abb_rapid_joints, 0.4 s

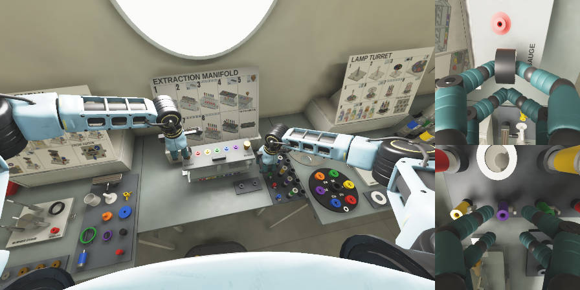R joints 60 46 -94 85 -110 63 39, 460 -248 41, -1 0 -100, -100 -9 1, 30, tips 19 -23 131, 19 24 131, -19 23 131, -19 -23 131. L joints 95 29 -115 98 -93 66 -104, 471 100 186, 6 0 -100, -99 -12 -6, 12, tips 19 13 129, 19 -16 131, -19 -4 128, -19 5 128. Torso joints 828. Base. Head -5 55. Camera 124 -7 718, 57 -5 -82, -9 -100 0
T_ROB_R: MoveAbsJ [59.7,46.1,-94.1,84.8,-110.4,63.3,39.2], vmax, fine, tool0;
T_ROB_R: g_MoveTo 30.5;
T_ROB_R: Set_thumb [18.8,-23.1,131.3];
T_ROB_R: Set_index [18.6,23.6,130.9];
T_ROB_R: Set_middle [-18.6,23.4,130.9];
T_ROB_R: Set_ring [-18.6,-23.1,130.8];
T_ROB_L: MoveAbsJ [94.7,29.5,-115.1,98.0,-92.6,65.5,-104.0], vmax, fine, tool0;
T_ROB_L: g_MoveTo 12.1;
T_ROB_L: Set_thumb [19.1,12.5,128.9];
T_ROB_L: Set_index [18.6,-15.8,130.6];
T_ROB_L: Set_middle [-18.6,-4.3,127.6];
T_ROB_L: Set_ring [-18.6,4.6,127.5];
Set_torso [828.4];
Set_base [0.0,0.0,0.0];
Set_head [-5.1,55.1];

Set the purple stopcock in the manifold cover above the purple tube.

T_ROB_R: MoveAbsJ [59.6,45.9,-94.1,84.2,-110.3,63.1,38.9], vmax, fine, tool0;
T_ROB_R: g_MoveTo 14.9;
T_ROB_R: Set_thumb [18.8,-17.1,131.3];
T_ROB_R: Set_index [18.6,12.6,130.9];
T_ROB_R: Set_middle [-18.6,13.4,130.9];
T_ROB_R: Set_ring [-18.6,-13.1,130.8];
T_ROB_L: MoveAbsJ [94.4,29.0,-115.3,97.3,-92.5,65.6,-104.2], vmax, fine, tool0;
T_ROB_L: g_MoveTo 0.0;
T_ROB_L: Set_thumb [19.0,-21.2,106.2];
T_ROB_L: Set_index [18.6,33.5,87.6];
T_ROB_L: Set_middle [-18.6,33.7,89.7];
T_ROB_L: Set_ring [-18.6,-33.3,90.5];
Set_base [-0.2,0.2,0.0];
Set_head [-5.3,55.0];
